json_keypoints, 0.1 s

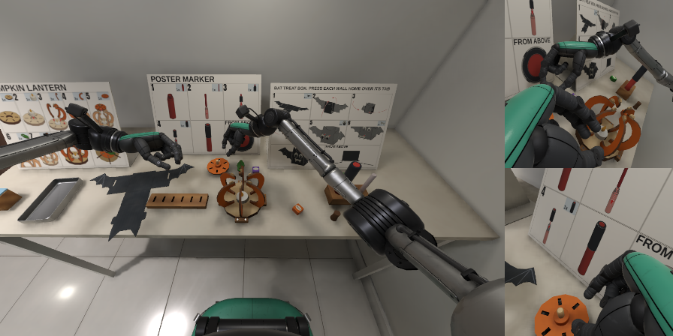R 600 92 88, -24 52 -82, 88 47 3, 15, tips 15 26 124, 15 68 125, 6 43 74, -10 40 66, -21 39 60. L 461 219 163, -58 -70 -41, -77 64 -2, 15, tips 15 -32 124, 24 -62 125, 7 -62 125, -10 -40 66, -22 -39 60. Base. Head 0 40. Camera 143 1 486, 68 0 -74, 0 -100 0
{"right": {"points": [629.1, 29.7, 186.6, 584.5, 83.7, 87.6, 615.1, 100.0, 88.8], "thumb": [15.1, 26.0, 124.2], "index": [15.2, 68.1, 125.0], "middle": [5.8, 43.4, 74.2], "ring": [-9.8, 40.1, 66.3], "little": [-21.4, 39.1, 59.8]}, "left": {"points": [530.1, 303.3, 212.7, 447.3, 229.9, 163.0, 474.1, 207.6, 163.5], "thumb": [14.7, -31.9, 124.2], "index": [23.7, -61.7, 125.0], "middle": [6.7, -62.0, 124.7], "ring": [-10.0, -40.3, 66.0], "little": [-21.6, -39.1, 59.6]}, "base": [0.0, 0.0, 0.000], "head": [0.000, 0.693]}

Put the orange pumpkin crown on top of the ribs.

{"right": {"points": [625.6, 36.9, 175.4, 581.7, 90.9, 76.1, 612.6, 107.1, 77.4], "thumb": [15.2, 25.9, 124.2], "index": [14.8, 68.4, 125.0], "middle": [5.7, 43.3, 74.2], "ring": [-9.8, 40.0, 66.7], "little": [-21.0, 38.4, 59.4]}, "left": {"points": [529.7, 302.8, 213.2, 447.0, 229.3, 163.5, 473.6, 207.1, 164.0], "thumb": [14.6, -32.0, 124.2], "middle": [7.4, -61.8, 124.6], "ring": [-10.0, -40.3, 65.6], "little": [-21.1, -38.4, 58.9]}, "base": [0.2, 0.0, 0.000], "head": [0.002, 0.692]}
